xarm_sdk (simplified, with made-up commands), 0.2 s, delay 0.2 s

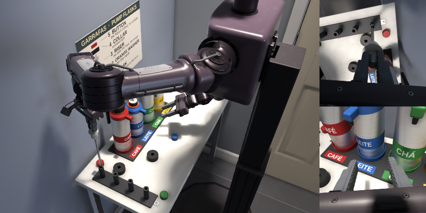R 351 -58 146, 78 40 -49, 46 -89 0, 50. L 463 321 328, 0 0 -100, 96 -26 0, 12. Base. Camera -117 863 1111, 35 -65 -67, -88 -47 0
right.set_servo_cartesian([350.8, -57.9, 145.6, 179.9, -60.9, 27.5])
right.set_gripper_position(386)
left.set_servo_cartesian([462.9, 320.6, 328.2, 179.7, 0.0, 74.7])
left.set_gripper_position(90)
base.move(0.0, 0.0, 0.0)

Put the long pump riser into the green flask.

right.set_servo_cartesian([351.3, -57.9, 145.5, 180.1, -60.9, 27.3])
left.set_servo_cartesian([447.6, 295.7, 351.6, 180.1, 0.2, 89.8])
left.set_gripper_position(0)
base.move(-0.1, 0.1, 0.0)
